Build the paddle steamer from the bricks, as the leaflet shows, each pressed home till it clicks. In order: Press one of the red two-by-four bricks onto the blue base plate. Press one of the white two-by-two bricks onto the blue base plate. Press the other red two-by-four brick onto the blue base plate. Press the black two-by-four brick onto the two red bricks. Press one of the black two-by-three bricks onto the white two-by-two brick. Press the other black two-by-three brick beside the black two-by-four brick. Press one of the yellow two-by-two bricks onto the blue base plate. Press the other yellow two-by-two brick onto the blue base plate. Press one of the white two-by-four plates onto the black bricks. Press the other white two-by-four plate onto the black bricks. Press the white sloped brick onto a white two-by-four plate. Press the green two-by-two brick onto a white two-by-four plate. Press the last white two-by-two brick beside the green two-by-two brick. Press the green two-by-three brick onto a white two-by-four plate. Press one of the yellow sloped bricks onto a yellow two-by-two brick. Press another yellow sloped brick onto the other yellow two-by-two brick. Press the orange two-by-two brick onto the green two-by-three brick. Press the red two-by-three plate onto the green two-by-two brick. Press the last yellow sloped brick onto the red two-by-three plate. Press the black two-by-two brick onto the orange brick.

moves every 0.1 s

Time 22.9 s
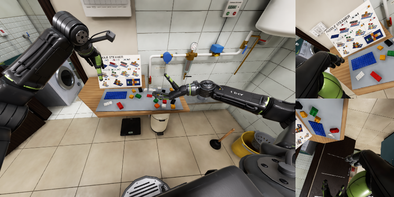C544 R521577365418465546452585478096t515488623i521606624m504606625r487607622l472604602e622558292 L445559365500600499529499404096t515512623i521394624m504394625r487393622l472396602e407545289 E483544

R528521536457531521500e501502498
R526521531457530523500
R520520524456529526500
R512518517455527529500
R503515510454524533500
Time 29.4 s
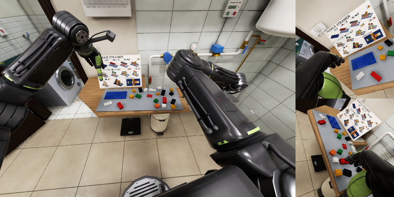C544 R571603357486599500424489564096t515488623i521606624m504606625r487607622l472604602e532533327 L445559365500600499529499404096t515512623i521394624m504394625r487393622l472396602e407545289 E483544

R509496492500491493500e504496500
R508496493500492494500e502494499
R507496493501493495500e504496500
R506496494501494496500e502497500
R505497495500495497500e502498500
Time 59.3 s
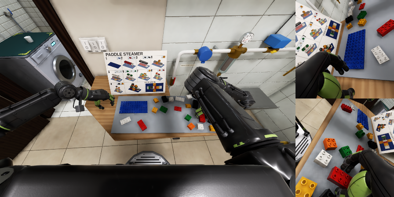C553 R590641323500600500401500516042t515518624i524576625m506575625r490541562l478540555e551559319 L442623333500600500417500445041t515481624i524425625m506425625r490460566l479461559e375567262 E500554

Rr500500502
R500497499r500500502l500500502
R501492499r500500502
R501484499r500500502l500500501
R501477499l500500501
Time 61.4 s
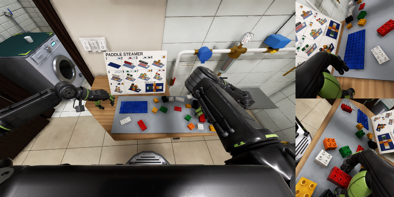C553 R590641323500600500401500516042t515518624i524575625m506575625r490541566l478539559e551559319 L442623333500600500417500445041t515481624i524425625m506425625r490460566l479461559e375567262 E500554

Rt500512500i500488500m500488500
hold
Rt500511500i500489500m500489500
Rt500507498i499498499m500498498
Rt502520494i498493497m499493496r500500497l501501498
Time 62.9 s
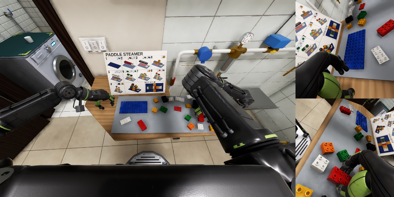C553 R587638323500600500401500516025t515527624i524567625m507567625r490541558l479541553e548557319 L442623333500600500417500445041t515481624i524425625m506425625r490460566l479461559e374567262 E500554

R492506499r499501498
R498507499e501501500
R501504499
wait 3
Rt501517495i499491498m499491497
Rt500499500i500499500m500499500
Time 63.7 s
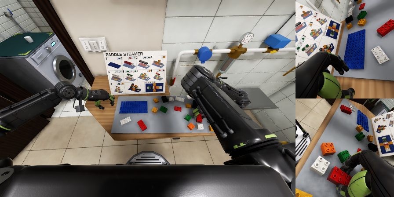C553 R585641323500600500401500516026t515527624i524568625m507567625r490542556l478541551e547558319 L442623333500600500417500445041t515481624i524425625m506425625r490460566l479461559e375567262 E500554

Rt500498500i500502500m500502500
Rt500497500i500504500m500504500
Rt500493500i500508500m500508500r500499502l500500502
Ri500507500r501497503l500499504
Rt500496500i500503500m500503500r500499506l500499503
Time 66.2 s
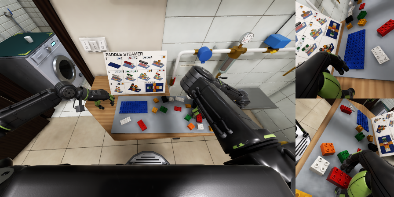C553 R585641323500600500401500516041t515519624i524575625m506575625r490540566l478539559e546558318 L442623333500600500417500445041t515481624i524425625m506425625r490460566l479461559e375567262 E500554

hold
hold
Rt500506500i500494500m500494500
Rt500512500i500488500m500488500
Ri500488500m500488500
Rt500503499i499498499m500498499
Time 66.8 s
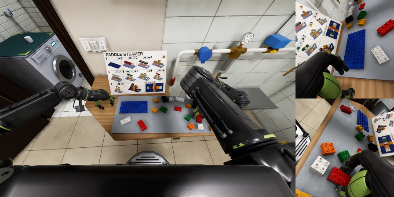C553 R585641323500600500401500516028t515524625i524567626m506567626r490540566l478539559e547558318 L442623333500600500417500445041t515481624i524425625m506425625r490460566l479461559e375567262 E500554

Rt501515496i499495498m500495497r500501498l501500499
Rt503528490i498489496m500489494r500500497l501500497
Rt503532488i498485496m499486494r500500497
Ri498485495r500500497l501500497
Rt503531488i498483495m499483494r500500497l501501498
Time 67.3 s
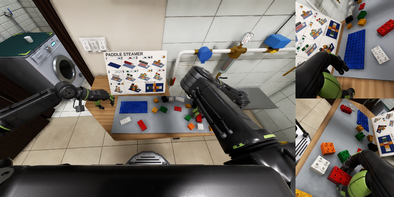C553 R585641323500600500401500516026t515527624i523568625m505568625r490540562l479539556e547558318 L442623333500600500417500445041t515481624i524425625m506425625r490460566l479461559e375567262 E500554

Rr500500497l501501498
R501498499r500500497l500500498
R501494499
R503490499m500484493r500501497l500500498
R510493499
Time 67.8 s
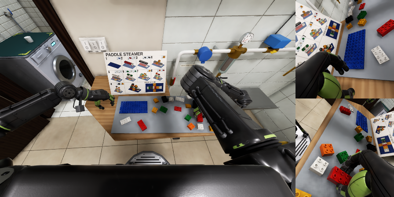C553 R586639323500600500401500516025t515527624i524567625m506567625r491540558l479540553e546557319 L442623333500600500417500445041t515481624i524425625m506425625r490460566l479461559e375567262 E500554

R517499499
R514505499r499501499l500501499
R506508499
hold
R500501499t503532487r500501499l500501499
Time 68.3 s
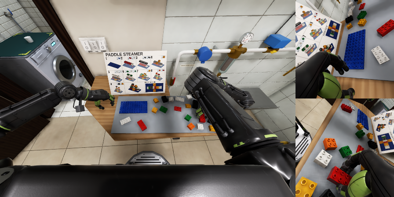C553 R590641323500600500401500516025t515527624i524567625m506567625r490541557l478541552e551559319 L442623333500600500417500445041t515481624i524425625m506425625r490460566l479461559e374567262 E500554

hold
hold
R501490499
R501481500500501500500
R502473502500508500500e501474503
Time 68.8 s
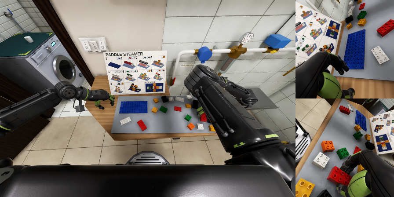C553 R590636323500600500402500518025t515527624i524567625m506567625r490542556l478542551e550557319 L442623333500600500417500445041t515481624i524425625m506425625r490460566l479461559e374567262 E500554

R504472505500516500500e509459504
R509475511500524500500e518450502
R512482515500529501500e522453499
R513487517500532501500e518463497
R514491519500532500500e510476497
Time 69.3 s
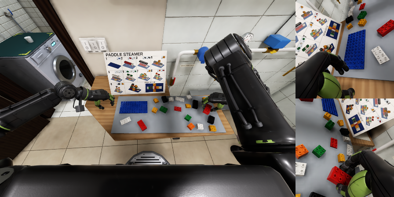C553 R595626331500600500423500563025t515527624i524567625m506567625r490542556l478542551e558535319 L442624333500600500417500445041t515481624i524425625m506425625r490460566l479461559e374567262 E500554

R514496520500532500500e502488498
R514496521501532500500e503486497
R513497520501529500500e502487497
R513499518500525500500e500492498
R510503513500517500500e498500500
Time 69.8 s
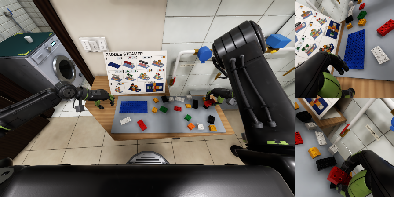C553 R602625342500600500465500594025t515527624i524567625m506567625r490542556l478542551e560528318 L442623333500600500417500445041t515481624i524425625m506425625r490460566l479461559e374567262 E500554

R506505507500510500500
R503504502
hold
hold
hold
Re493509502
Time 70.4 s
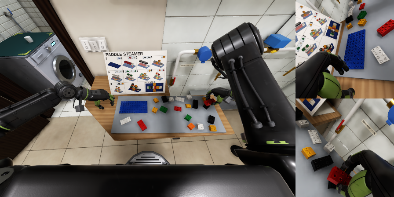C553 R603626343500600500470500595025t515527624i524567625m506567625r490542556l478542551e560529318 L442623333500600500417500445041t515481624i524425625m506425625r490460566l479461559e374567262 E500554

R501500499e479528505
Re472542505
Re471547502
Re475549498
Re481548495
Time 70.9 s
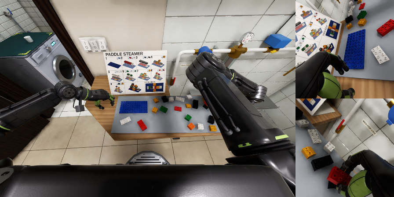C553 R604626343500600500470500595025t515527624i524567625m506567625r490542556l478542551e547549319 L442623333500600500417500445041t515481624i524425625m506425625r490460566l479461559e375567262 E500554

Re485547492
Re488548489
Re492548486
Re496548483
Re500545481
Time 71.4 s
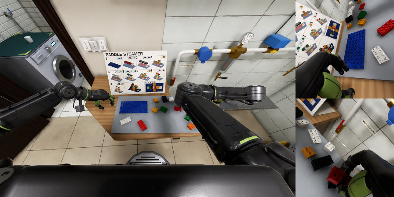C553 R603626343500600500470500595025t515527624i524567625m506567625r490542556l478542551e542575313 L442623333500600500417500445041t515481624i524425625m506425625r490460566l479461559e375567262 E500554

Re504543479
R501500499501501500500e508542478
Re511540476
Re515537475
Re519534473
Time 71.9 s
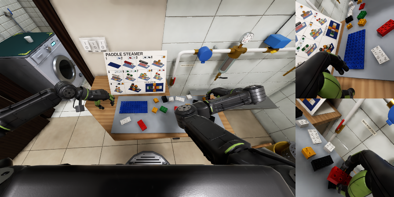C553 R603626343500600500470500595025t515527624i524567625m506567625r490542556l478542551e547597301 L442623333500600500417500445041t515481624i524425625m506425625r490460566l479461559e375567262 E500554

Re522532472
R502500499e525528471
Re528525470
Re529521471
Re520513481
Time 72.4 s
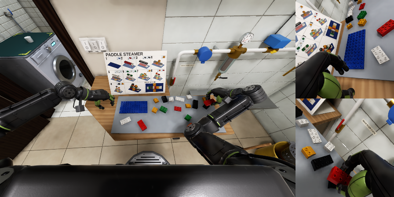C553 R603627343501600500470500595025t515527624i524567625m506567625r490542556l478542551e560612285 L442623333500600500417500445041t515481624i524425625m506425625r490460566l479461559e375567263 E500554

hold
R500499499
hold
hold
R494495499e501502496
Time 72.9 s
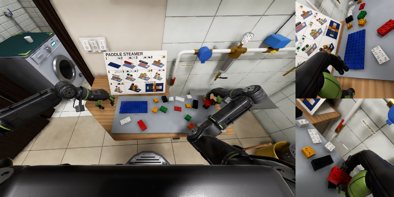C553 R603627343500600500470500595025t515527624i524567625m506567625r490542556l478542551e562613283 L442623333500600500417500445041t515481624i524425625m506425625r490460566l479461559e375567263 E500554

R486492499e501505491
R473494499500501500500e498510483
R461497499500502500500e496513476
R454499499500503500500e495514472
R450499499500503500500e496512473
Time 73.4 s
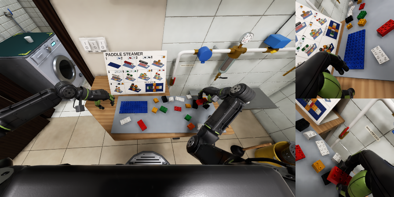C553 R587625343501600500473500596025t515527624i524567625m506567625r490542556l478542551e561619273 L442623333500600500417500445041t515481624i524425625m506425625r490460566l479461559e375567263 E500554

R449499500500504501500e499509475
R450499500500504501500e502507479
R450499499500504501500e505505483
R450500499500504501500e508504488
R449499500501504501500e509502494
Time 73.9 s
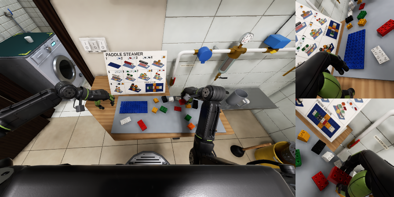C553 R562625343501600500479500598025t515527624i524567625m506567625r490542556l478542551e562622263 L442624333500600500417500445041t515481624i524425625m506425625r490460566l479461559e375567263 E500554

R449499499501504501500e509500500
R449499499500504501500e508497507
R450499500500504500500e506495513
R450499500500504500500e503493518
R450499499500504501500e501492522
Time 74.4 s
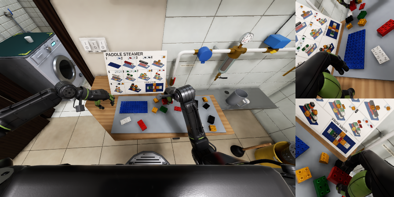C553 R534625344501600500487500599025t515527624i524567625m506567625r490542556l478542551e566621267 L442623333500600500417500445041t515481624i524425625m506425625r490460566l479461559e375567263 E500554

R449499499500504501500e497490526
R449500499500504501500e493488529
R449500499500504501500e487487529
R450502499500504501500e475490521
R450505499500504501500e466493512
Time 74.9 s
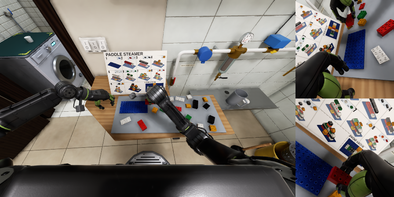C553 R503626343500600500495500600025t515527624i524567625m506567625r490542556l478542551e559615281 L442623333500600500417500445041t515481624i524425625m506425625r490460566l479461559e375567263 E500554

R452509498500503501500e471491513
R459515499501502500500e483488516
R469521500e491489515
R483520500500501501500e499493511
R495515499e503498504
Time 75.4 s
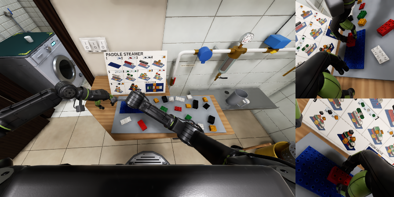C553 R484634343501600500499500600025t515527624i524567625m506567625r490542556l478542551e551610288 L442623333500600500417500445041t515481624i524425625m506425625r490460566l479461559e375567263 E500554

R501508499
hold
hold
hold
R498499499500499500500e500497503
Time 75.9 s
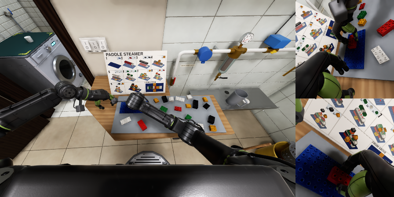C553 R484637343500600500499500600025t515527624i524567625m506567625r490542556l478542551e552610288 L442623333500600500417500445041t515481624i524425625m506425625r490460566l479461559e375567263 E500554

R496500500500498500500e500495506
R497501501500498500500e502495507
R500502500e503496506
R501502499e502498503
R501503499
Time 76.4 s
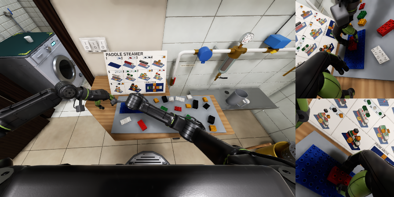C553 R482638344500600500497500600025t515527624i524567625m506567625r490542556l478542551e553608290 L442623333500600500417500445041t515481624i524425625m506425625r490460566l479461559e375567263 E500554

hold
hold
hold
R501503499
R501506499
R501510499
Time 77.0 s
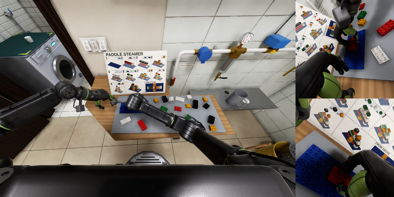C553 R482639344500600501497499600025t515527624i524567625m506567625r490542556l478542551e553608291 L442623333500600500417500445041t515481624i524425625m506425625r490460566l479461559e375567263 E500554

R501513499
R501516499
R502517499
R502516498
R502515498
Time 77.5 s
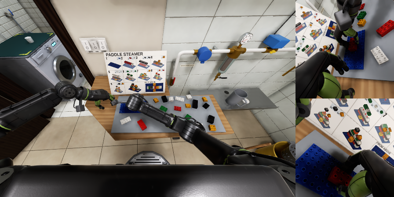C553 R482640345499600501497499600025t514526624i523566625m506566624r490542556l478542551e552609291 L442623333500600500417500445041t515481624i524425625m506425625r490460566l479461559e375567264 E500554

R502510498
R502505498
hold
R501505498
hold
hold
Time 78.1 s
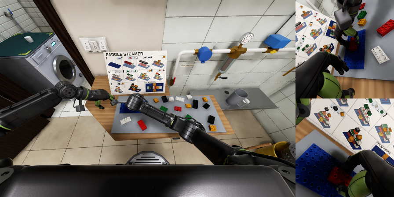C553 R482640344500600501497499600025t515526624i524567625m506567624r490542556l478542551e552609290 L442623333500600500417500445041t515481624i524425625m506425625r490460566l479461559e375567263 E500554

R501503498t503525492i499488497m500489496r500501500
R501501498t501509498i500496499m500496499
R501500498t500499500i500501500m500501500r500499500
R501498498t500497500i500503500m500503500r500499500
R501491498t500495500i500505500m500504500
R504483499t500493500i500507500m500507500r500499504l500499504
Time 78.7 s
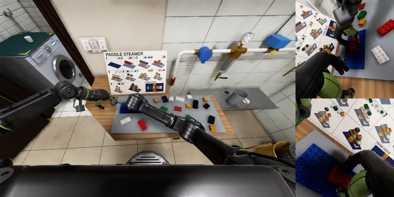C553 R482639343500600500497500600032t515523624i524570625m506570625r490542556l478542551e553608290 L442623333500600500417500445041t515481624i524425625m506425625r490460566l479461559e375567263 E500554

R516480502t500495500i500505500m500505500l500499503
R531483506500499500500t500498500i500502500r500499507l501498505e525496506
R544489509l500500503e537497503
R551495510500498500500r500500504l500500503e543498497
R552499509500498500500r500500502l500500503e544498493
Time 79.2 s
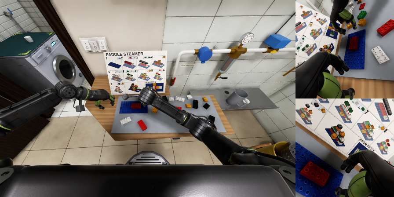C553 R499632347500600500495500600041t515518624i524575625m506575625r490540564l478540557e567607291 L442623333500600500417500445041t515481624i524425625m506425625r490460566l479461559e375567263 E500554

R552500509500498500500r500500502l500500502e543496492
R552499509500498500500e543494490
R552499510500498500500l501499501e542492489
R552499510500498500500
R552499510500497500500
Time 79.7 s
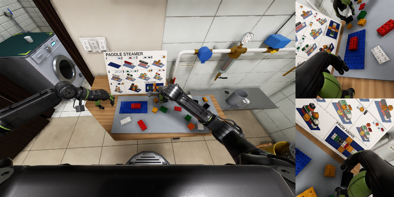C553 R527632353500600500491500600041t515518624i524575625m506575625r490540566l479539559e590603285 L442623333500600500417500445041t515481624i524425625m506425625r490460566l479461559e375567263 E500554

R552499510
R552499509500498500500
R553499509500498500500
R553499510500498500500
R552499510500498500500
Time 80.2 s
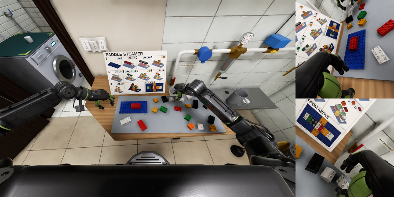C553 R555632359500600500487500599041t515518624i524575625m506575625r490540566l479539559e608596277 L442623333500600500417500445041t515481624i524425625m506425625r490460566l479461559e374567263 E500554

R551499510500498500500e525480488
R548500508500498500500
R542500508
R530503505
R517505502
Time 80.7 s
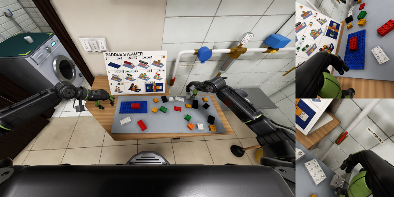C553 R578633364500600500484500599041t515518624i524575625m506575625r490540566l479539559e617588272 L442623333500600500417500445041t515481624i524425625m506425625r490460566l479461559e374567263 E500554

R507504500
R502501500501500500500
hold
hold
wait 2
R499498499
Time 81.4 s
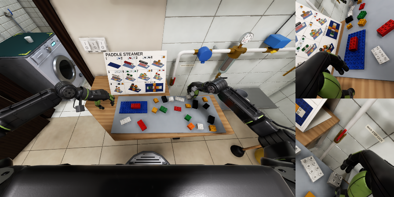C553 R580634364500600500484500599041t515518624i524575625m506575625r490540566l479539559e618588271 L442623333500600500417500445041t515481624i524425625m506425625r490460566l479461559e374567263 E500554

R498498499
hold
hold
hold
R499504499500499500500
R498508500
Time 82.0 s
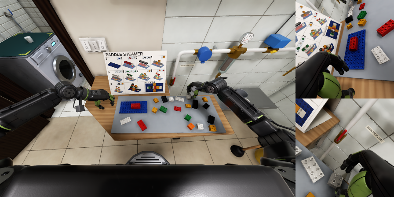C553 R579634364500600500484500599041t515518624i524575625m506575625r490540566l479539559e617588272 L442623333500600500417500445041t515481624i524425625m506425625r490460566l479461559e374567263 E500554

R498512500
R500512499
R500510499
R500507499
R500503499
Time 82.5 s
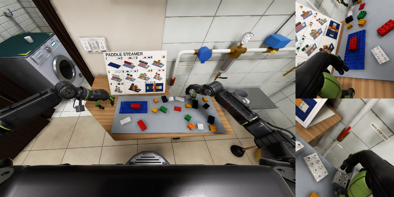C553 R579641364500600500483500599041t515518624i524575625m506575625r490540566l479539559e616590271 L442623333500600500417500445041t515481624i524425625m506425625r490460566l479461559e374567263 E500554

hold
R500499499
hold
Rt500505500i500494500m500495500
Rt500511500i500488500m500489500
Rt500511500i500488500m500489500
Rt500509500i500495500m500496500
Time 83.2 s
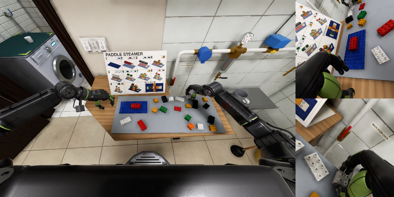C553 R579641364500600500483500599028t515524624i524567626m507568625r490540566l479539559e616590271 L442623333500600500417500445041t515481624i524425625m506425625r490460566l479461559e374567263 E500554

Rt501505499i499497499
Rt502518495i498491497m499493497r500500498l500501498
Rt503530489i497485495m499486494r500500497l500500497
Rt504532487i498483494m499485493
Rt504533487i498481493m499483493r500500497l501500498
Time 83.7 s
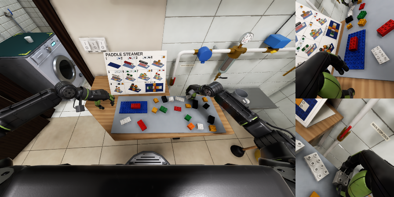C553 R579641364500600500483500599026t515526624i524567626m506567625r490540563l479539557e616590271 L442623333500600500417500445041t515481624i524425625m506425625r490460566l479461559e374567263 E500554

Rr500500497l501501498
Ri497481494l501501498
Ri497482494r500500497l500500498
R500498499
R498491499m500484494r500501497l500500498
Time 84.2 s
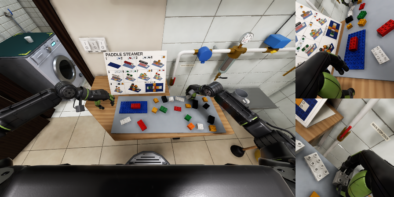C553 R579641364500600500483500599025t515526624i524566625m506567625r491540560l479540554e616590271 L442623333500600500417500445041t515481624i524425625m506425625r490460566l479461559e374567263 E500554

R493484498
R481478495
R469478491500501500500r499501499l500501499
R458481489500502500500
R452486488500503500500
